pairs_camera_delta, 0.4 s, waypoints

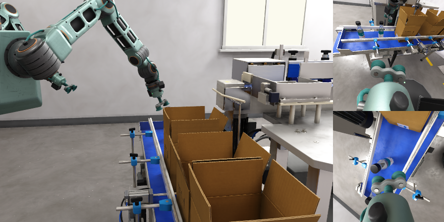R -17 -19 1367, 36 87 33, -68 49 -55, 40. L -453 -102 1404, 82 58 -3, -25 31 -92, 40. Camera 578, 0 -97 -25

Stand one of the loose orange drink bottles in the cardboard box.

R: position x=+39 y=-15 z=+59 rotation rx=-6.1 ry=-15.0 rz=-11.7 | L: position x=+0 y=+0 z=+0
